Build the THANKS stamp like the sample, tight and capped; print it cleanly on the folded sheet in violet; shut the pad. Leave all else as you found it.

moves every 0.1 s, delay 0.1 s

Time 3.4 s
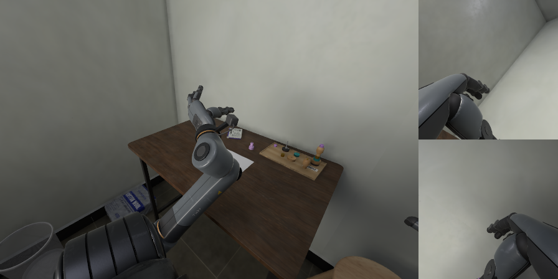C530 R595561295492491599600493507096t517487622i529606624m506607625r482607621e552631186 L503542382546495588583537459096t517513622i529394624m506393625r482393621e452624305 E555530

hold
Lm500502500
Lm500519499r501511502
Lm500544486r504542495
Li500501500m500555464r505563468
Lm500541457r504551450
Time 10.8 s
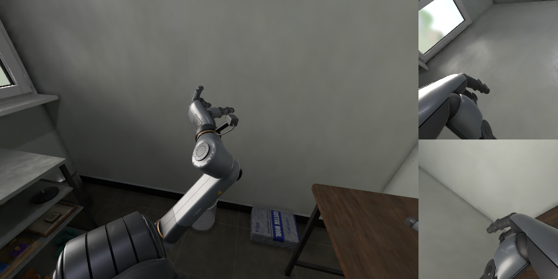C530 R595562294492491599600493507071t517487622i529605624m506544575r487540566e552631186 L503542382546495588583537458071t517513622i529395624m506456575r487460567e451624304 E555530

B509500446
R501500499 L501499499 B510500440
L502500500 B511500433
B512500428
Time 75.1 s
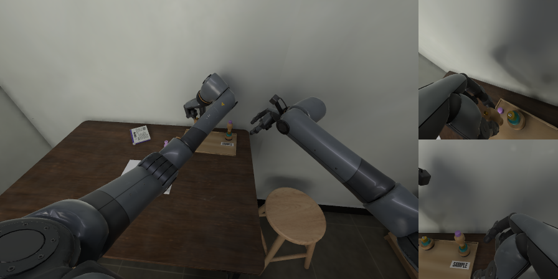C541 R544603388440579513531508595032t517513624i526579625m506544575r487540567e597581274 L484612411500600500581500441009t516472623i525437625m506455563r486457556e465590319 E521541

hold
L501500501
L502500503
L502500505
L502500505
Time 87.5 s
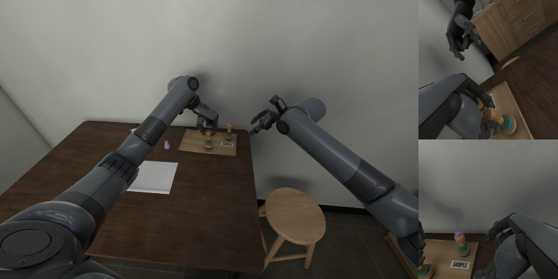C541 R544603388440579513531508595032t517513624i526579625m506544575r487540567e597581274 L498616395500600500400500508010t518472623i525437625m506455563r486457556e441588321 E521541

L500504501499535500500
L499501500499507501500
L499498500500480501500
L497498500500460500500
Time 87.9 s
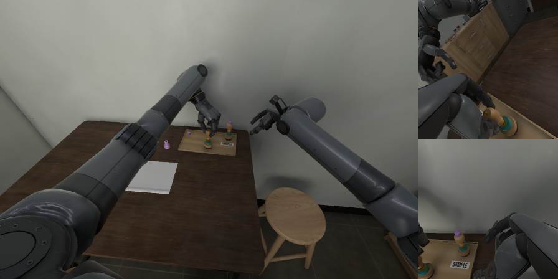C541 R544604388440579513531508595032t517513624i526579625m506544575r487540567e596581274 L498616395500600499414500551009t516472623i525437625m506455563r486457556e452574328 E521541

L497498499500449500500e463547474
L499498498500445500500
L501499498500444500500
L501499498500445499500
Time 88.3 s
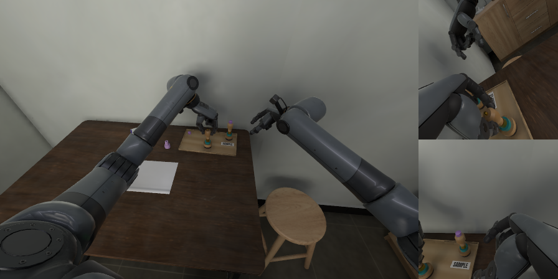C541 R544603388440579513531508595032t517513624i526579625m506544575r487540567e597581274 L497615394499600499401499484009t516472623i525437625m506455563r486457556e438592318 E521541

L501500498500445499500
L501500498500445500500e509522483
L501500499500444500500
L502500499500444500500
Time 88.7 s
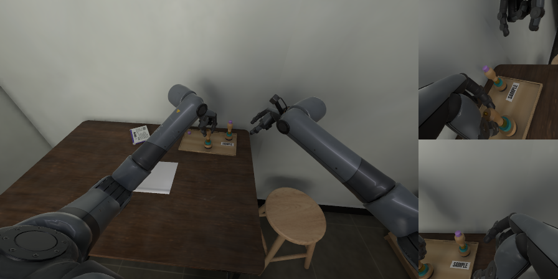C541 R544603388440579513531508595032t517513624i526579625m506544575r487540567e597581274 L497615394500600499444499417009t516472623i525437625m506455563r486457556e436603308 E521541

L502500500500444501500
L501500500500444501500
L501500499499446501500
L502500499499454501500
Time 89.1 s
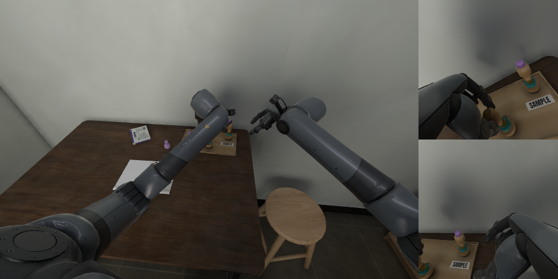C541 R544603388440579513531508595032t517513624i526579625m506544575r487540567e597581274 L497615394501600500523500403009t516472623i525437625m506455563r486457556e449606308 E521541

L502501499499466502500
L501504499499493502500
L500506500500520501500
L498505500500540500500e463511492
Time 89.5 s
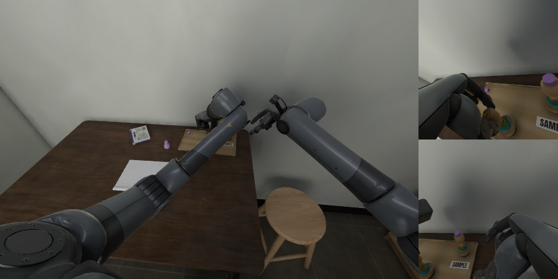C541 R544603388440579513531508595032t517513624i526579625m506544575r487540567e596581273 L498616394500600500563500422009t516472623i525437625m506455563r486457556e460603310 E521541

L498505499499552500500e455509492
L498505500499556500500
L499505500499556500500
L499505500499557500500
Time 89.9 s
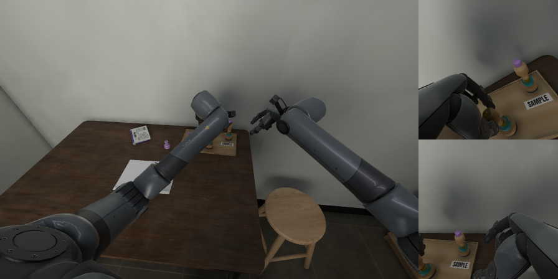C541 R544603388440579513531508595032t517513624i526579625m506544575r487540567e597581274 L498616394500600500500500400009t516472623i525437625m506455563r486457556e444607308 E521541

L498505500500557500500
L498505501500557500500
L499505501499557500500
L499505501499557500500
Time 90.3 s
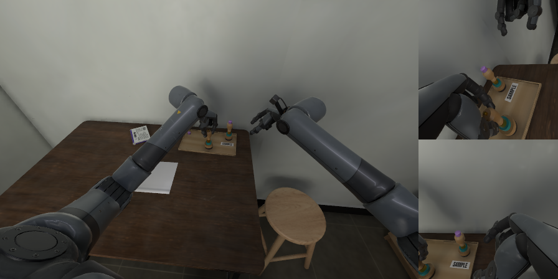C541 R544603388440579513531508595032t517513624i526579625m506544575r487540567e597581274 L498616394500600500427500432009t516472623i525437625m506455563r486457556e434601310 E521541

L499505501499556500500
L499505502499556500500
L499505501499556500500
L500505501499548499500
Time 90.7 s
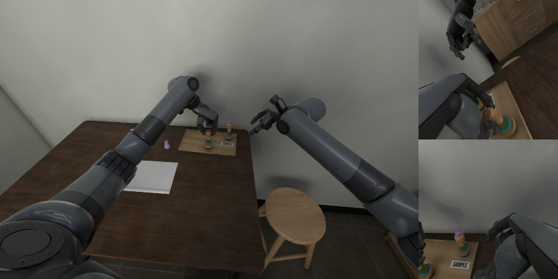C541 R544603388440579513531508595032t517513624i526579625m506544575r487540567e597581274 L498616395499600499400499507009t516472623i525437625m506455563r486457556e440587322 E521541

L500505501499537499500
L500505500500521500500
hold
L499505500500502500500
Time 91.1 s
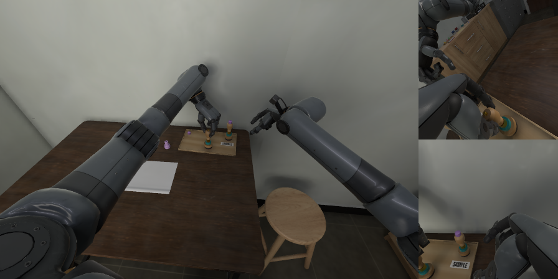C541 R544603388440579513531508595032t517513624i526579625m506544575r487540567e597581274 L498616395500600499418500557009t516472623i525437625m506455563r486457556e454571329 E521541

L499505501
hold
hold
L499501500500487500500
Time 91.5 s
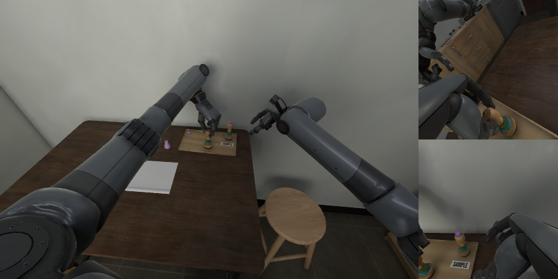C541 R544603388440579513531508595032t517513624i526579625m506544575r487540567e597581274 L498616395500600499419500558009t516472623i525437625m506455563r486457556e455571329 E521541

L499498500500471500500
L497498500500458500500
L498498499500449500500
L500498498500445499500e467541471
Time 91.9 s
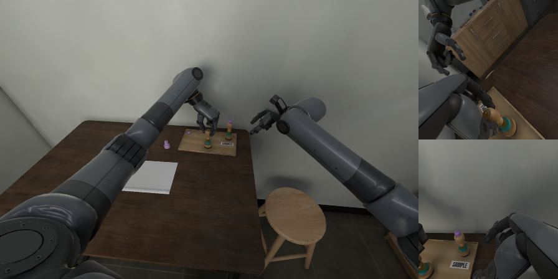C541 R544603388440579513531509595032t517513624i526579625m506544575r487540567e597581273 L498616394499600499403499525009t516472623i525437625m506455563r486457556e443582324 E521541

L501498498500445499500
L501499498500445499500
L501500498500445500500
L501500499500445500500
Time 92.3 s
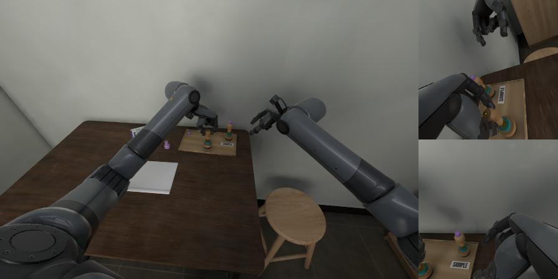C541 R544604388440579513531508595032t517513624i526579625m506544575r487540567e597581274 L497616394500600499416499446009t516472623i525437625m506455563r486457556e432598312 E521541

L501499499500445500500
L501500499500444500500
L502500499500444501500
L502500500500444501500
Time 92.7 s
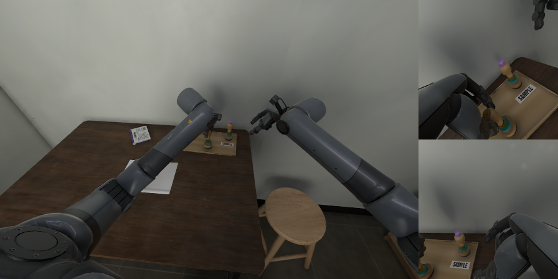C541 R544604388440579513531508595032t517513624i526579625m506544575r487540567e597581274 L497616394501600499482499402009t516472623i525437625m506455563r486457556e438604308 E521541

L502500500500446501500
L502500499499453501500
L501501499499466501500
L500503499499493501500
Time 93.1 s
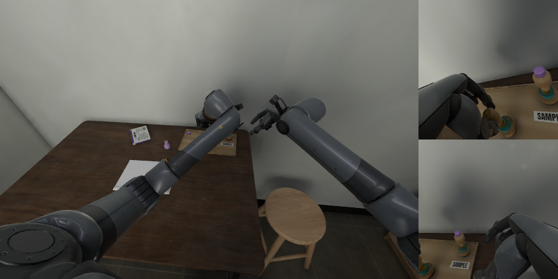C541 R544604388440579513531508595032t517513624i526579625m506544575r487540567e597581274 L498616394501600500555500417009t516472623i525437625m506455563r486457556e455603311 E521541

L500506499500520501500
L498505500500540501500
L498505500499551501500
L499505500499556501500e456504493
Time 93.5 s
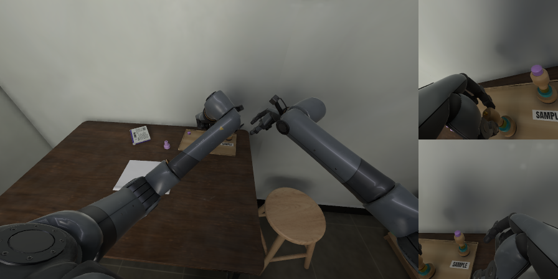C541 R544603388440579513531508595032t517513624i526579625m506544575r487540567e597581274 L498616394501600501540500408009t516472623i525437625m506455563r486457556e451605310 E521541

L499505500499557500500e459498496
L498504500499557500500
L498505500499556500500
L499505501500556500500
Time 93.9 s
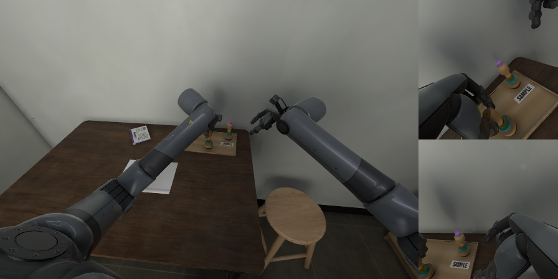C541 R544603388440579513531508595032t517513624i526579625m506544575r487540567e597581274 L498616394500600499460499408009t516472623i525437625m506455563r486457556e435603309 E521541

L499505501499556500500
L499505501499557500500
L499505502499557499500
L500505502499556499500
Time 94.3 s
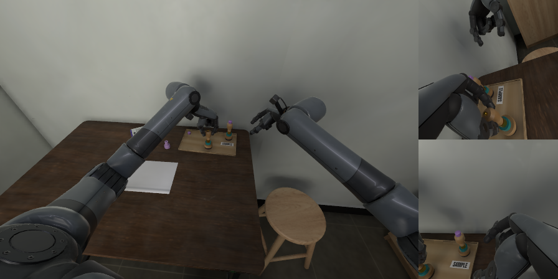C541 R544603388440579513531508595032t517513624i526579625m506544575r487540567e597581274 L498616394499600500405499467009t516472623i525437625m506455563r486457556e432593316 E521541

L500505501499556500500
L500505501499548500500
L500504501499535500500
L500501500500508500500
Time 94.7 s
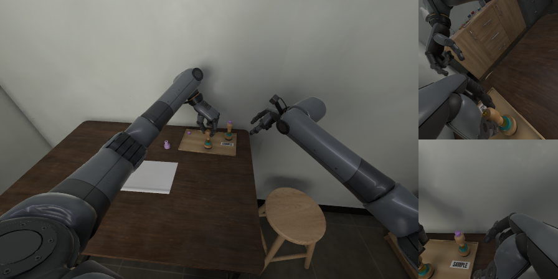C541 R544603388440579513531508595032t517513624i526579625m506544575r487540567e597581274 L498616395500600499409500542009t516472623i525437625m506455563r486457556e448577327 E521541

L499498500500480500500
L497498499500460500500t509469488
L498498499500450500500
L499498498500446500500e464539472
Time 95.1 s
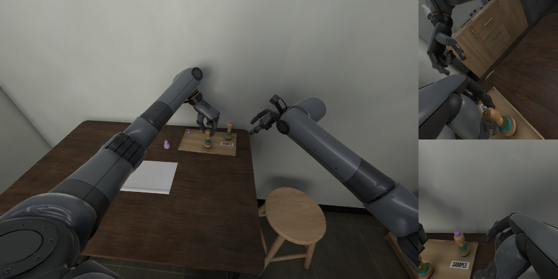C541 R544603388440579513531509595032t517513624i526579625m506544575r487540567e597581273 L498616394499600499403499524009t516472623i525437625m506455563r486457556e442581324 E521541

L501498498500444499500
L501499498500444499500
L501499498500445500500
L501500498500445500500t506469488e507520485
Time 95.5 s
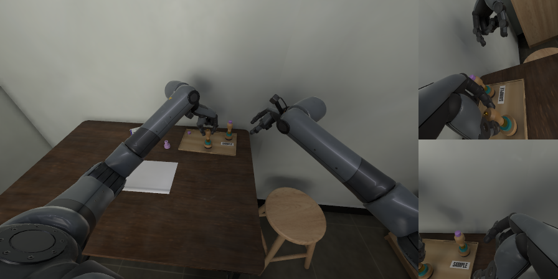C541 R544603388440579513531508595032t517513624i526579625m506544575r487540567e597581274 L497615394500600499416499446010t518472623i525437625m506455563r486457556e430596313 E521541

L501500499500445500500
L502500499500444500500
L502500500500444501500
L502500500500444501500
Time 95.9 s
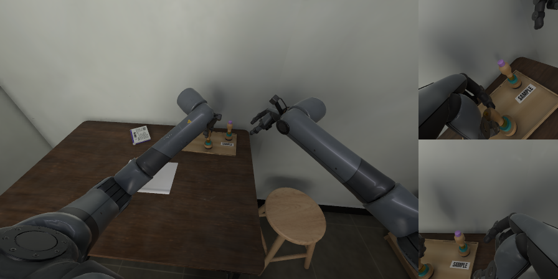C541 R544604388440579513531508595032t517513624i526579625m506544575r487540567e597581274 L497616394501600499482499402009t517472623i525437625m506455563r486457556e436603309 E521541

L502500500500446501500
L502500499499453501500
L501500499499464501500
L501500499499479502500
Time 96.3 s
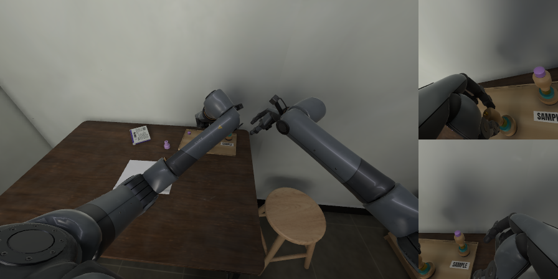C541 R544604388440579513531508595032t517513624i526579625m506544575r487540567e597581274 L498616394501600500555500417009t517472623i525437625m506455563r486457556e453602312 E521541

hold
hold
hold
hold
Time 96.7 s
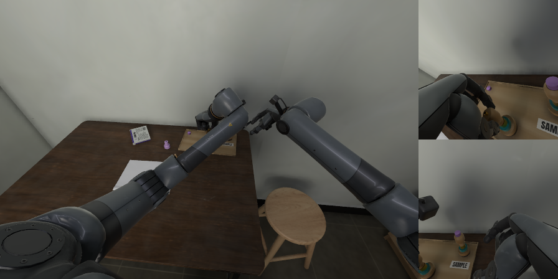C541 R544604388440579513531508595032t517513624i526579625m506544575r487540567e597581274 L498616394500600500570500428009t517472623i525437625m506455563r486457556e459600313 E521541

L500503500500514500500e484505498
L499506500500529500500
L498505499500542499500
L498505499499551499500
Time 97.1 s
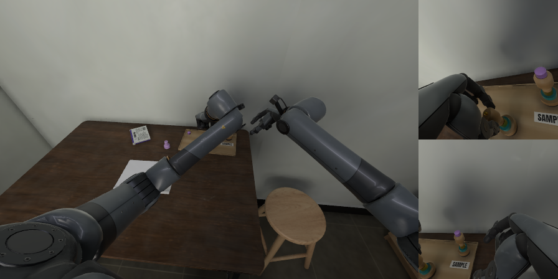C541 R544603388440579513531508595032t517513624i526579625m506544575r487540567e597581274 L498616394500600500548500412009t517472623i525437625m506455563r486457556e453602312 E521541

L498505500499556500500e455502491
L499505500500557500500e459496495
L499505500500556500500
L498505500499556500500
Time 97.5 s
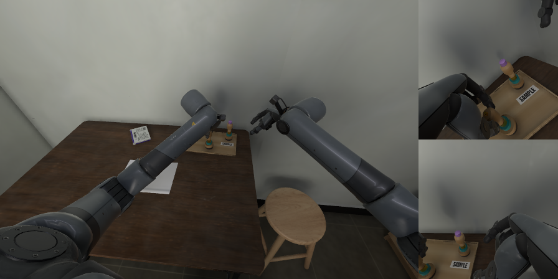C541 R544603388440579513531508595032t517513624i526579625m506544575r487540567e597581274 L498616394500600500469500405009t517472623i525437625m506455563r486457556e436603309 E521541

L498505501499556500500
L499505501499556500500
L499505501499557500500t505469488
L499505502499556499500
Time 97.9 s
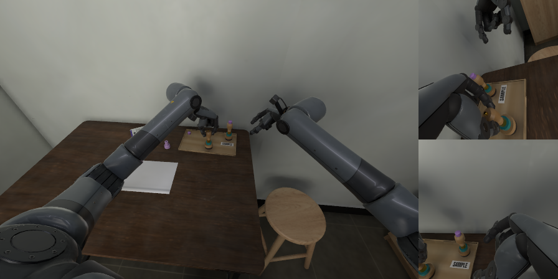C541 R544603388440579513531508595032t517513624i526579625m506544575r487540567e597581274 L498616394499600499409499458009t517472623i525437625m506455563r486457556e429595314 E521541

L499505502499556499500
L500505501499555500500
L500505501499547500500
L500505501500535500500
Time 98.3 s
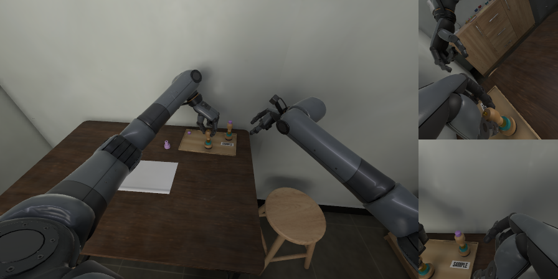C541 R544603388440579513531508595032t517513624i526579625m506544575r487540567e597581274 L498616395500600499407500536009t516472623i525437625m506455563r486457556e442580325 E521541

L500501500500508500500
L499498500500480501500
L497498500500460501500
L497498499500449500500
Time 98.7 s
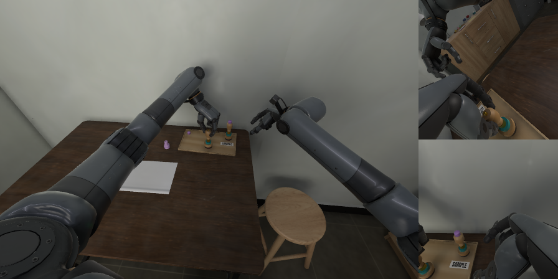C541 R544604388440579513531509595032t517513624i526579625m506544575r487540567e597581273 L498616394499600499406499534009t515472623i525437625m506455563r486457556e446576326 E521541

L499498498500445499500
L500498498500444499500e470533472
L501499498500444499500
L501500499500445499500
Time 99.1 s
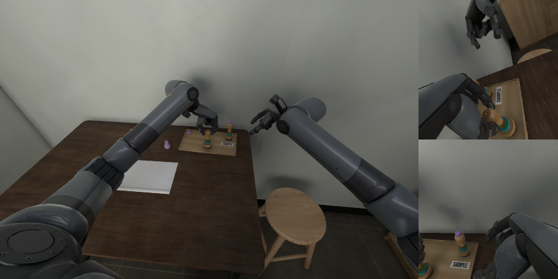C541 R544603388440579513531508595032t517513624i526579625m506544575r487540567e597581274 L497615394499600499410499455009t515472623i525437625m506455563r486457556e430591316 E521541

L501500499500444500500
L501500499500444500500t509469488
L502500499501444500500
L502501499500445501500
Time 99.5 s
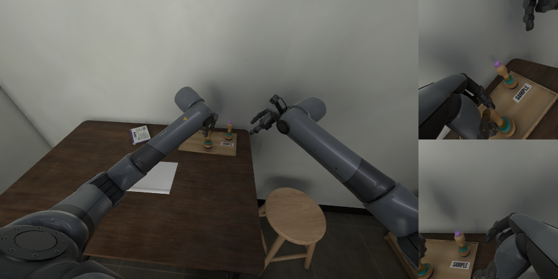C541 R544603388440579513531508595032t517513624i526579625m506544575r487540567e597581274 L497615394501600499472499404009t516472623i525437625m506455563r486457556e430599310 E521541

L501500500499445501500
L501500500499445501500
L502500499500453501500
L502500499500466502500
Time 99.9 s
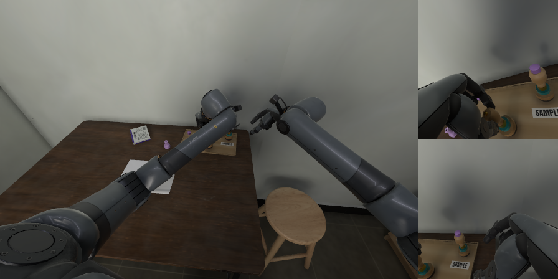C541 R544603388440579513531508595032t517513624i526579625m506544575r487540567e597581274 L498615394502600500549499413009t516472623i525437625m506455563r486457556e446601312 E521541

L500503499499493502500
L499506499499520501500
L498505500500540500500
L498505500499552500500e453505491
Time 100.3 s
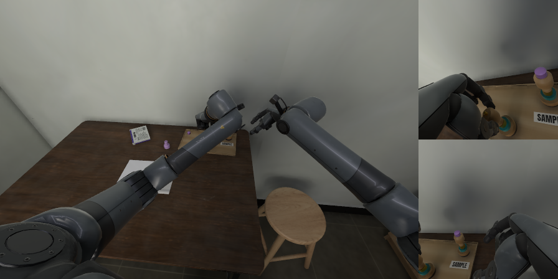C541 R544603388440579513531508595032t517513624i526579625m506544575r487540567e597581274 L498616394500600500548500412009t516472623i525437625m506455563r486457556e451601313 E521541

L499505500499556501500e453500491
L499505500499557500500e459495493
L499505499499557500500
L498505499499556500500
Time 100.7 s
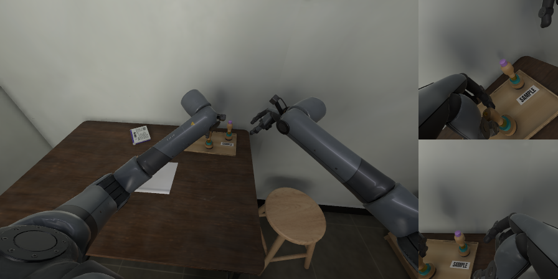C541 R544603388440579513531508595032t517513624i526579625m506544575r487540567e597581274 L498616394500600500470500405009t517472623i525437625m506455563r486457556e433601310 E521541

L498505500499557500500
L499505501499557500500
L499505502499557500500
L499505502499556500500
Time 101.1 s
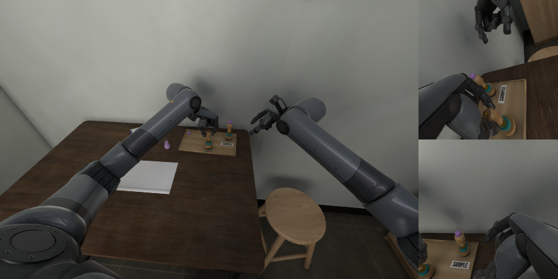C541 R544603388440579513531508595032t517513624i526579625m506544575r487540567e597581274 L498617394499600499409499458009t517472623i525437625m506455563r486457556e427593314 E521541

L499505501499556499500
L500505501499555499500
L501505501499548500500
L501505501500537500500
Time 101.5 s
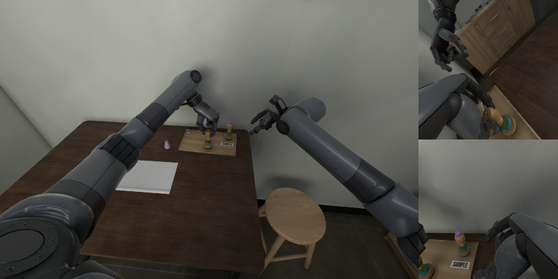C541 R544603388440579513531508595032t517513624i526579625m506544575r487540567e597581274 L498616395500600499406500535009t517472623i525437625m506455563r486457556e441579325 E521541

L500505500500522500500
hold
hold
hold
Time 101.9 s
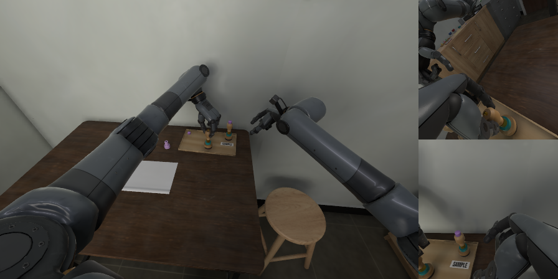C541 R544603388440579513531508595032t517513624i526579625m506544575r487540567e597581274 L498616395500600499419500558009t517472623i525437625m506455563r486457556e454570329 E521541

hold
L500501501500487500500
L499498501500472500500
L497498500499458500500
